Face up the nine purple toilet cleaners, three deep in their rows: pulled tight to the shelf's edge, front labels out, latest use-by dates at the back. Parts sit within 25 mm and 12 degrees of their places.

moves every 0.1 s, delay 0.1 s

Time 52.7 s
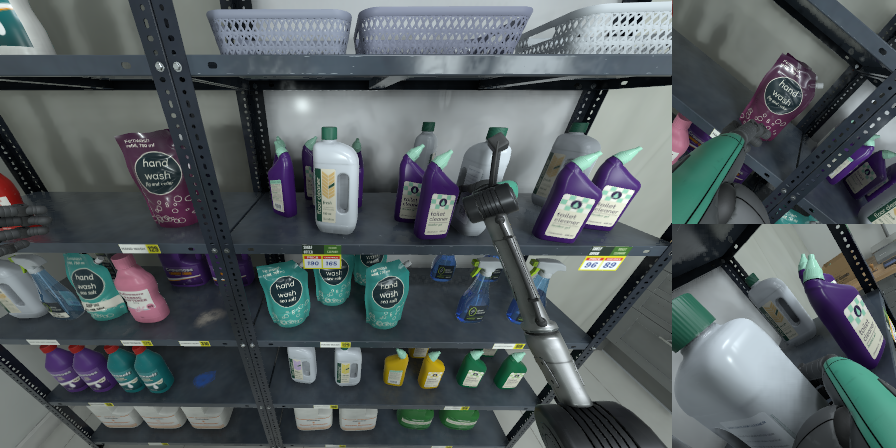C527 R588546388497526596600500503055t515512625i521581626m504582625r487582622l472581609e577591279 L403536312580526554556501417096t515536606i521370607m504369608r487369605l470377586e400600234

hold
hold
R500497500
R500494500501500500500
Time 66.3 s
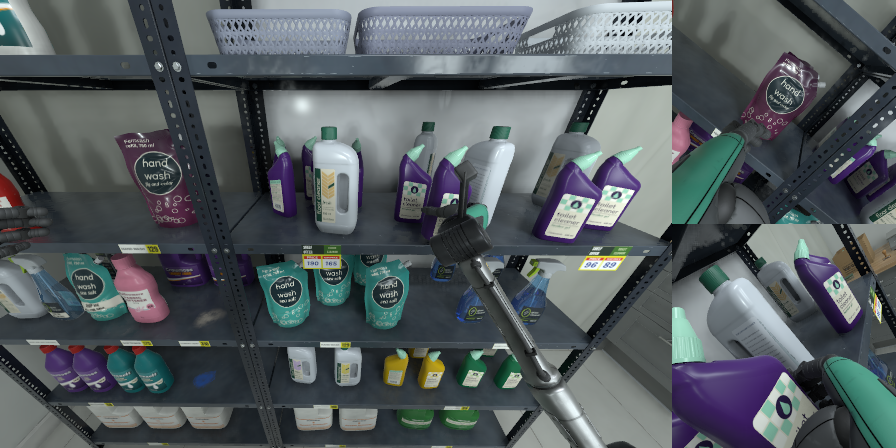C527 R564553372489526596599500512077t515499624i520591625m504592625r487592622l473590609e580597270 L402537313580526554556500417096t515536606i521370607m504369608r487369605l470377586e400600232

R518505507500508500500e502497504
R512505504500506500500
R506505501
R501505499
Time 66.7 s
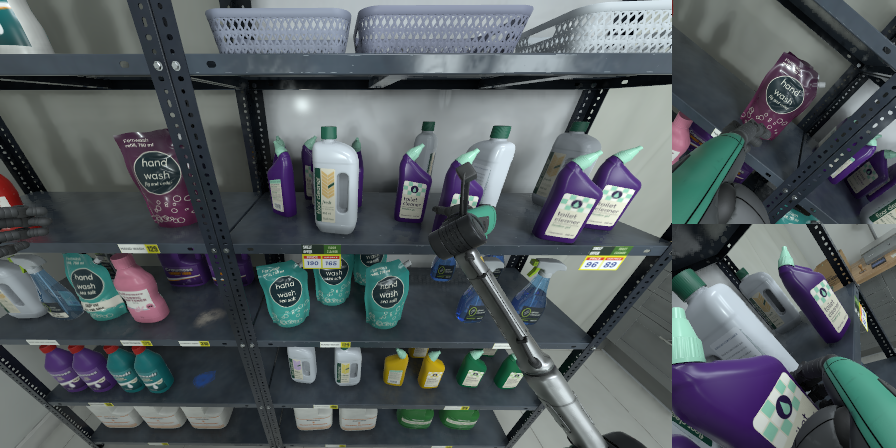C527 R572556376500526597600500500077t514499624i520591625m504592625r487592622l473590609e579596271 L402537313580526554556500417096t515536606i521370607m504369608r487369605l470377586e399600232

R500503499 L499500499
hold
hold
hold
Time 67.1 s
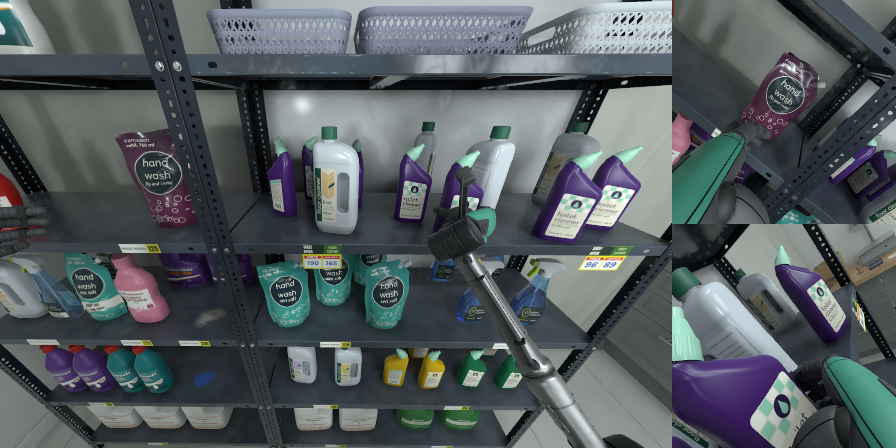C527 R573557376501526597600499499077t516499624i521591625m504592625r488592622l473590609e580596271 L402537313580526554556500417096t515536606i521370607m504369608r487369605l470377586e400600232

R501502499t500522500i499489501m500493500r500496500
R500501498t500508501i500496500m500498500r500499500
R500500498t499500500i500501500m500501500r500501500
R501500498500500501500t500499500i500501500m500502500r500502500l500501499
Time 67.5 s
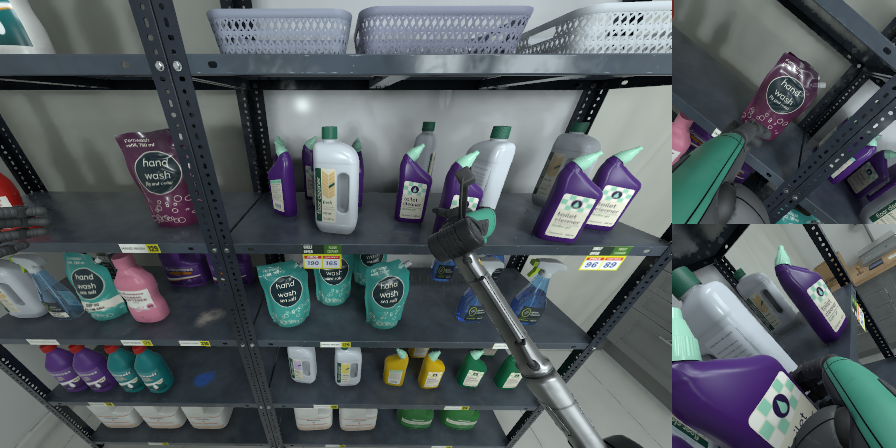C527 R572557376501526597600499499079t516498624i521591626m504592625r488592622l473590609e580597271 L402537313580526554556500417096t515536606i521370607m504369608r487369605l470377586e400600232

R501499498i500502500m500502500r500502500l500502499
R500498496t500500501i500502500m500503500r500503500l500504499
R499498489t500497500i500507500m500507500r500507500l499509497
R500499480t500490498i500513498m500512500r500509500l499513494
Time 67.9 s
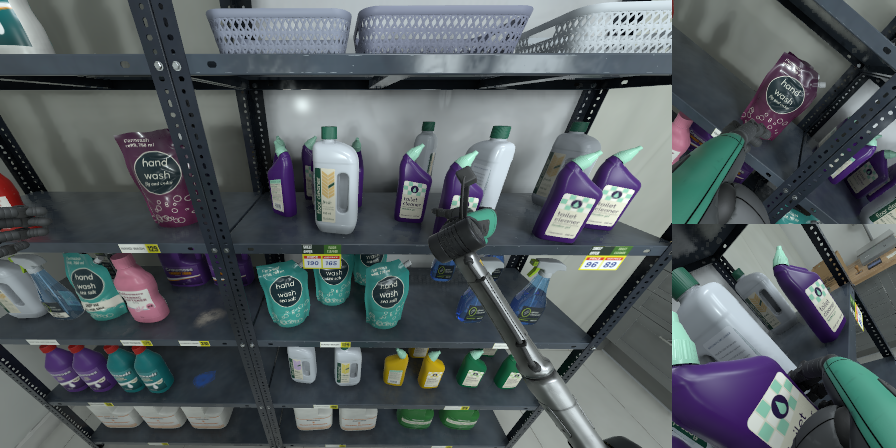C527 R572557375501526597600500499084t516495624i521594625m504595625r488594622l474589609e580597270 L402537313580526554556500417096t515536606i521370607m504369608r487369605l470377586e400600232

R504500474500497500500t499486495i500516496m500515497r500514497l499516492e513506481
R508500472500494500500t499491496i500510496r500512497l499513492e519505475
R510500477499492500500e519504475
R509499485500493500500l499506496e515502480
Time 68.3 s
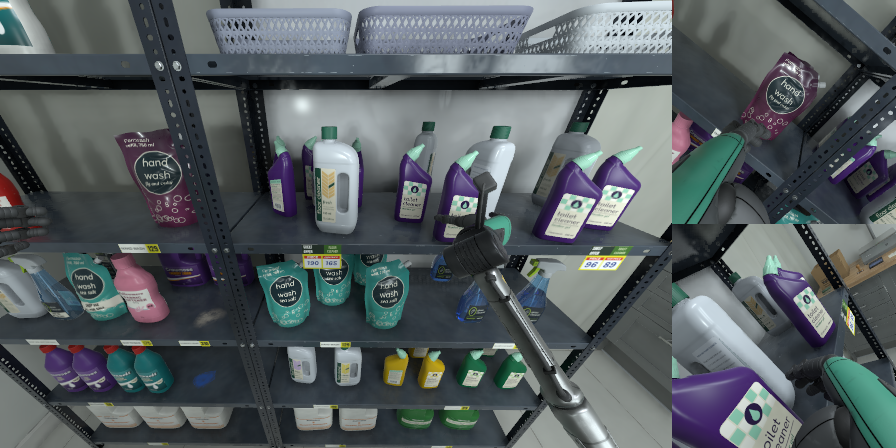C527 R574557365497526597600500503096t515483621i521610622m504610623r488608620l473604602e584599263 L402537313580526554556500417096t515536606i521370607m504369608r487369605l470377586e400600232

R505500493500496500500t501500500l499504498e509500488
Rl499504498
Rt500500501l500501499
Rt499500500
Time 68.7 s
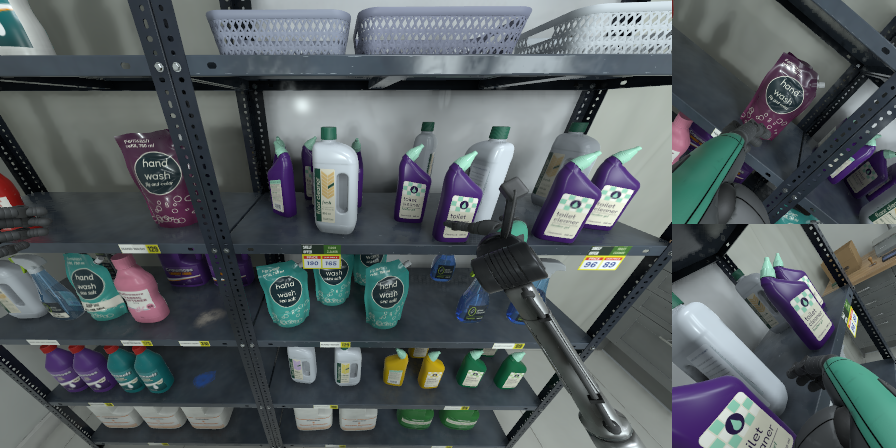C527 R576557361490526596599500510096t516483620i521611621m504612623r487612619l472609599e588600257 L402537313580526554556500417096t515536606i521370607m504369608r487369605l470377586e399600232

R502500500l500501499
R513499499500502500500l499503498
R525499499500505500500
R535499499500507500500
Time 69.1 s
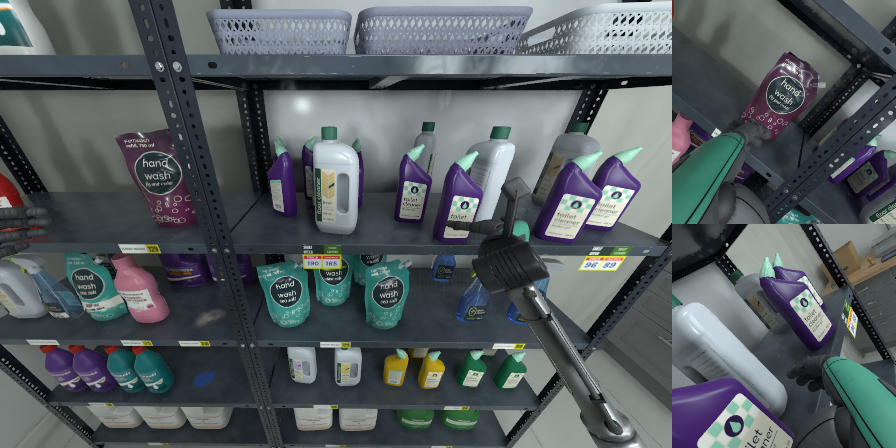C527 R578557361491526596600500509096t515483620i521611621m504612623r487612619l473608600e589600257 L402537313580526554556500417096t515536606i521370607m504369608r487369605l470377586e400600232

R540499499500508500500l499500500e510496495
R541499500500509500500l500499500e511495496
R542500502500510500500e509495499
R545499504500511500500l500502499e507494502
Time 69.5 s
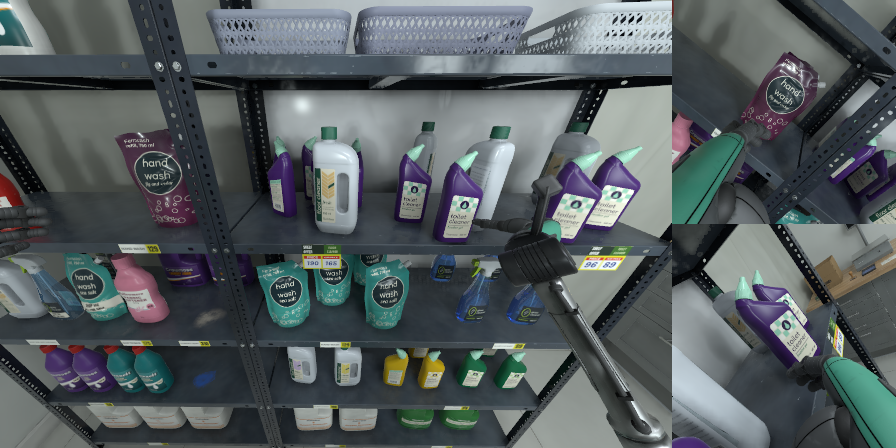C527 R594556360502526596600500498096t515483620i521611621m504612623r487612619l472609599e593598255 L402537313580526554556500417096t515536606i521370607m504369608r487369605l470377586e400600232

R547499506500511500500e506494505
R545499507501511500500e505493507
R541500507501510500500e504493508
R534499506500508500500e503493508
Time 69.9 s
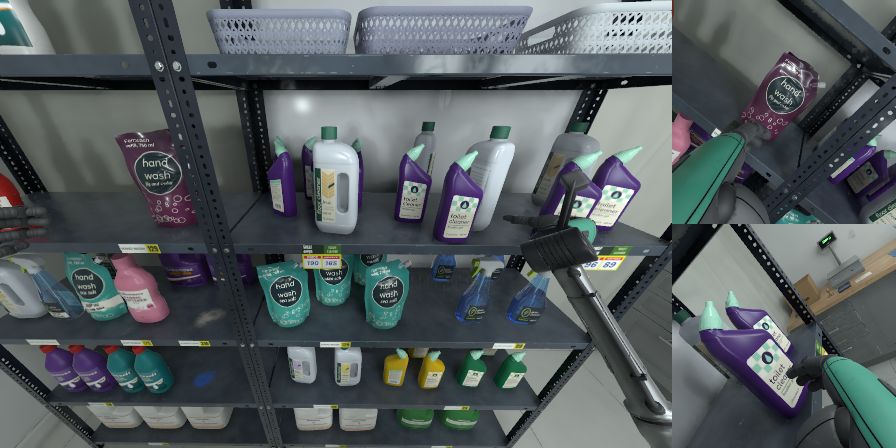C527 R614556363517526595598500482096t515483620i521611621m504612623r487612619l472609599e596596256 L402537313580526554556500417096t515536606i521370607m504369608r487369605l470377586e400600232

R524500505500506500500e502494507
R513500503
hold
hold
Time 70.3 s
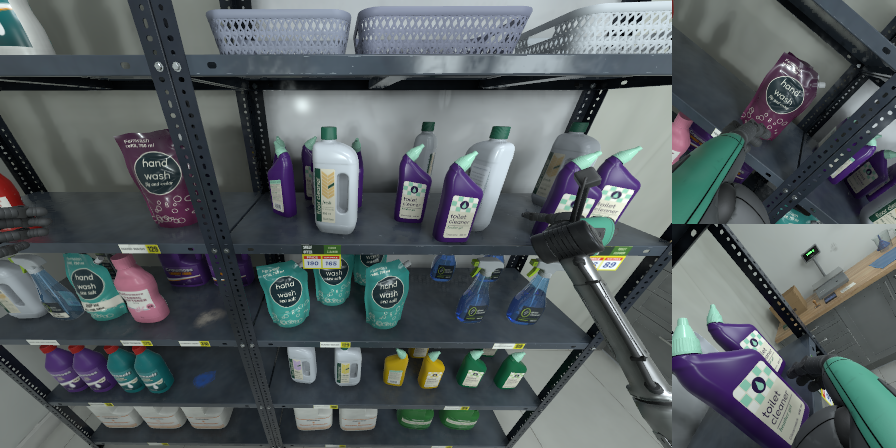C527 R625557365525526593597500474096t515483620i521611621m504612623r487612619l472609599e597594258 L402537313580526554556500417096t515536606i521370607m504369608r487369605l470377586e400600232

hold
hold
R511500502500504500500
R522501506500507500500
R526501513499507501500
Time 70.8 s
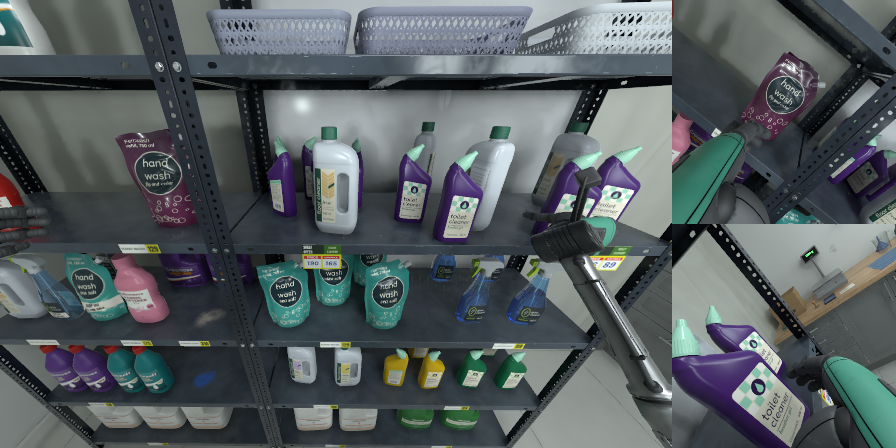C527 R627556365527526593596500472096t515483620i521611621m504612623r487612619l472609599e597593259 L402537313580526554556500417096t515536606i521370607m504369608r487369605l470377586e400600232

R523500519499505500500
R516500520500503500500
R509500517
R503499510
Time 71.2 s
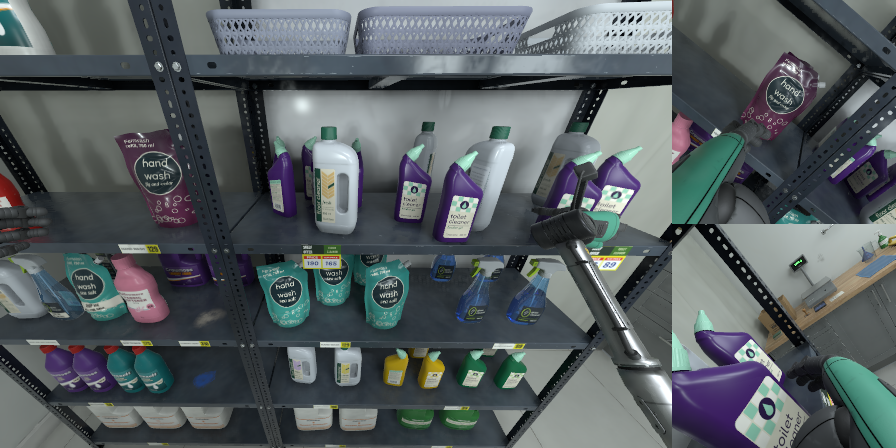C527 R637557372534526590593500464096t515483620i521611621m504612623r487612619l472609599e596589266 L402537313580526554556500417096t515536606i521370607m504369608r487369605l470377586e400600232

hold
hold
hold
Rt500502502i500499501m500497502r500498501l500494504
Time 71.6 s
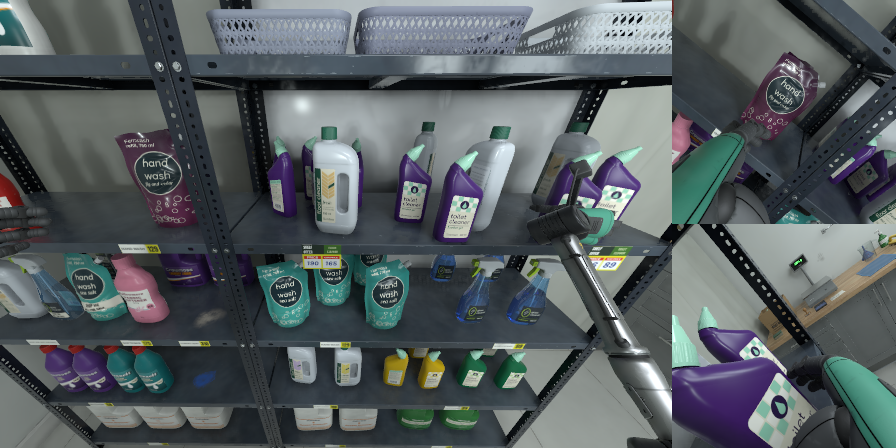C527 R638557375535526590593500464096t515483620i521611621m504612623r487612619l472609599e595588269 L402537313580526554556500417096t515536606i521370607m504369608r487369605l470377586e400600232

R501500501t500508504i500493504m500491503r500492503l500490506
R501500502t500512504i500489504m500488502r500489503l500488507e503498500
Rt500514502i500488503m500488501r500490502
Rt500509501i500488501m500489500r500490500l500495502
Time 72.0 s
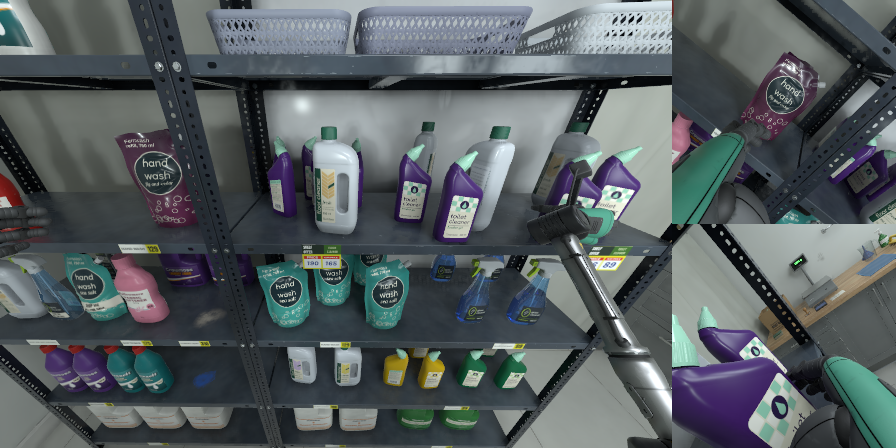C527 R638557375535526590593500464096t515489623i521606624m504604625r488605621l472600605e595588268 L402537313580526554556500417096t515536606i521370607m504369608r487369605l470377586e400600232

Rt500501499i500501499m500488500r500488500l500496502
Rt500502501i500502500m500500501r500498500l500501500
Rt501513503i500497502m500500501
Rt501525503i499488503m500498500
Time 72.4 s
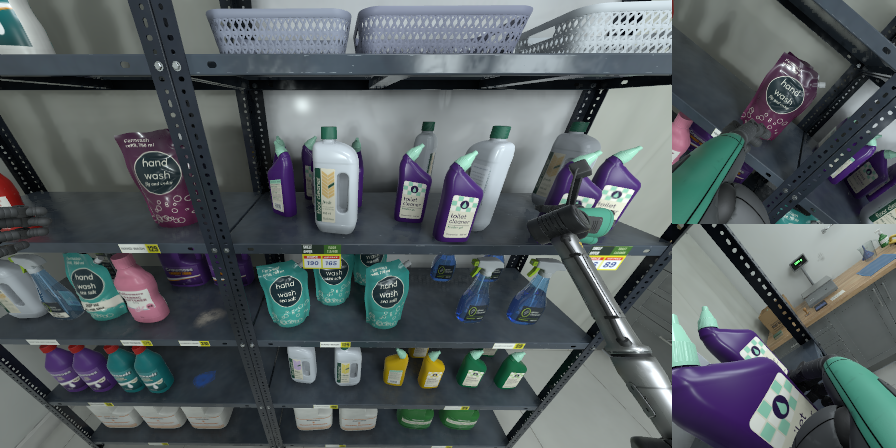C527 R638557375535526590593500464086t515495624i521599626m504593625r488593622l472595607e596588268 L402537313580526554556500417096t515536606i521370607m504369608r487369605l470377586e399600232

Rt501522502m500495500r500498500
Rt501525502i499483501m500488499l500498501
Rr500496500l500497501
Rt501525502i500485500r500496500l500497501
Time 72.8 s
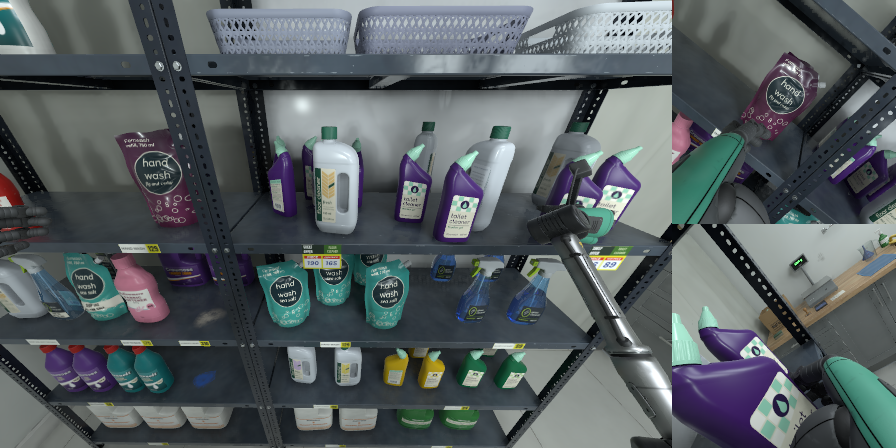C527 R638557375535526590593500464081t515499626i521596627m504594626r488595622l473595607e596588269 L402537313580526554556500417096t515536606i521370607m504369608r487369605l470377586e400600232

Ri500490500 L501500500
R500497500 L510502504501503499500
R500493500 L522505508501506498500
R496489496501497499500 L535505513502509497500
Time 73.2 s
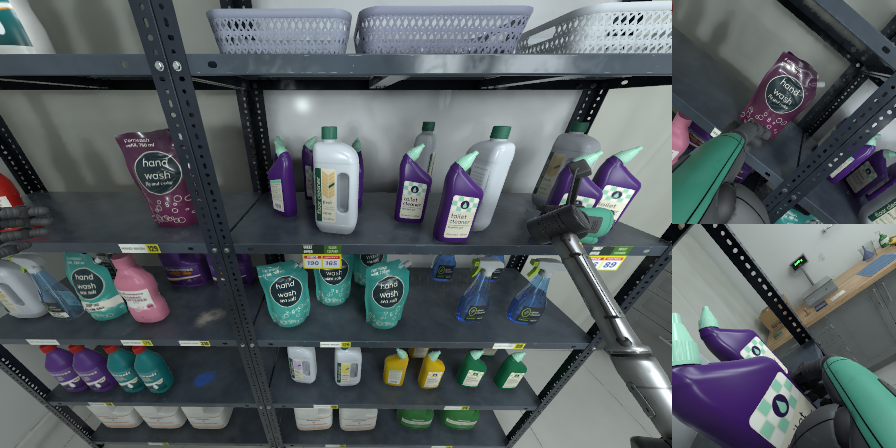C527 R638557375535527590593500464079t515499626i521594626m504594626r487594622l473592608e596588269 L404537313581525553554500416096t515536606i521370607m504369608r487369605l470377586e400600232

R491486491501492499500 L544502517503511496500
R486481484500488500500 L548501518503513495500
R481477480500485500500 L549500517502513495500
R478477478501483500500e515501476 L550500517501513495500
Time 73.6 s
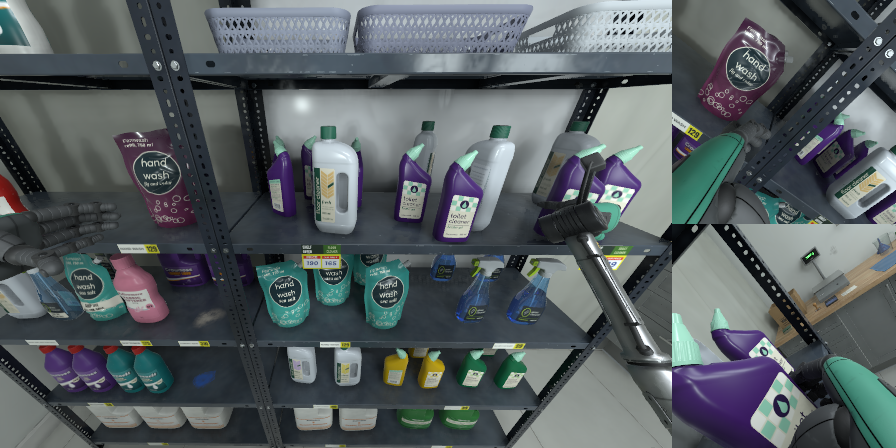C528 R634552372525526593596500474079t514500626i520594626m504594625r487594621l473592608e598588265 L421538320590519540540500408096t515536606i521370607m504369608r487369605l470377586e403602235

R478478478501482499500t501524501i501488501r500495501 L551500517501512495500
R478480479500481499500 L552501516501511496500
R478483479500481500500 L553501514501510497500
R477485479500482500500r501496500 L553500512501508498500
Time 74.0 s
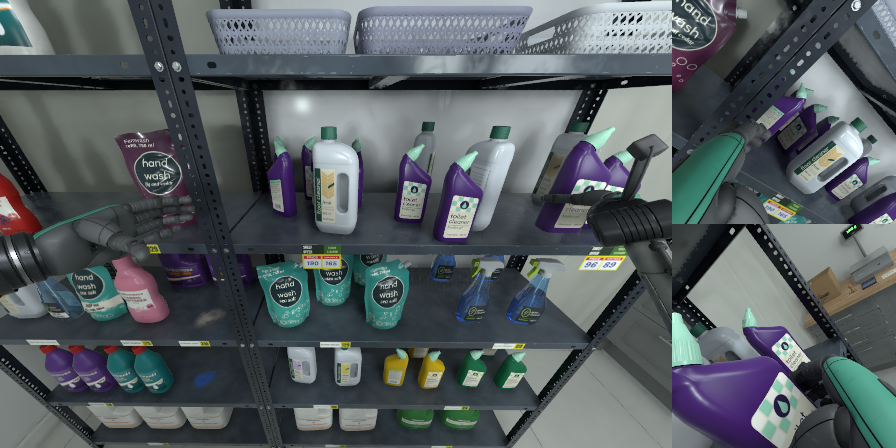C527 R624544363501526597600500499079t514500626i520594626m504594625r487594622l473592608e603589255 L444538326597512522523500403096t515536606i521370607m504369608r487369605l470377586e405603242

R477488479500482500500 L553500510500507498500e509501520
R478492479500481500500 L553500507500507498500
R478495479501481500500 L554500506500506499500
R478497480501482500500e502504479 L554500505500505500500
